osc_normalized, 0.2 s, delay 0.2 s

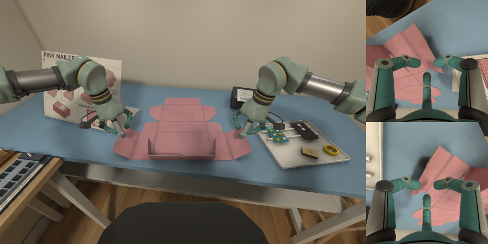R 513 -225 62, 0 16 -99, 1 99 16, 30, tips 0 -23 133, 20 12 132, -20 11 132. L 518 230 63, 0 -16 -99, 1 99 -16, 30, tips 0 23 133, 20 -11 132, -20 -11 133. Base. Head 0 41. Camera 109 0 477, 75 0 -66, 0 -100 0

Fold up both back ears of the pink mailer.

[0.190, 0.143, -0.092, -0.024, 0.007, 0.001, 0.57, 0.000, 0.000, 0.000, 0.000, 0.000, 0.000, 0.000, 0.000, 0.000, 0.192, -0.145, -0.086, 0.023, 0.004, -0.001, 0.57, 0.000, 0.000, 0.000, 0.000, 0.000, 0.000, 0.000, 0.000, 0.000, 0.000, 0.000, 0.000, 0.000, 0.000]
